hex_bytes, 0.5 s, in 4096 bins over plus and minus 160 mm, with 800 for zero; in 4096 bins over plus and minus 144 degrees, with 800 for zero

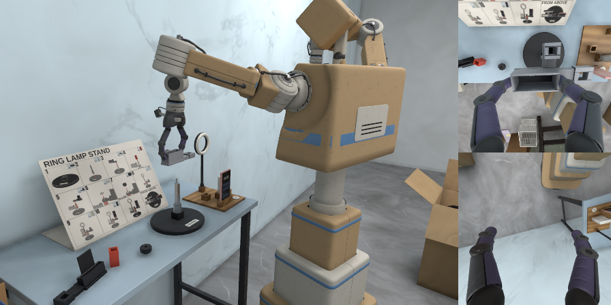R 401 106 1553, -1 100 0, -77 -1 -64, 126, tips 0 -74 146, 0 74 147. L -184 278 1048, -9 100 5, 51 0 86, 68, tips 0 44 146, 0 -41 146. Base. Camera 555, 1 25 97, 100 -3 0

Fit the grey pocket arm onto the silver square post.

80480D7FC8008008000008008008008008008008955A39AE7FF8087F9933800800800800800800800800800
